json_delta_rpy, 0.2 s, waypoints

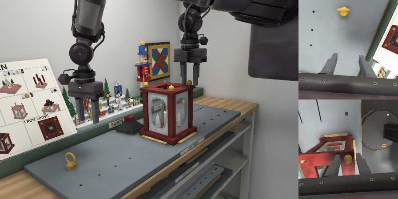R 391 -54 216, 0 0 -100, -100 -1 0, 38. L 568 275 133, 0 0 -100, 98 19 0, 52. Base. Camera -82 719 391, 64 -73 -26, -76 -65 -3

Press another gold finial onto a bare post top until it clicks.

{"right": {"position": {"x": 0.5, "y": 0.5, "z": 11.9}, "rotation": {"roll": 0.1, "pitch": 0.0, "yaw": 0.0}}, "left": {"position": {"x": -0.1, "y": -0.1, "z": 0.1}}}
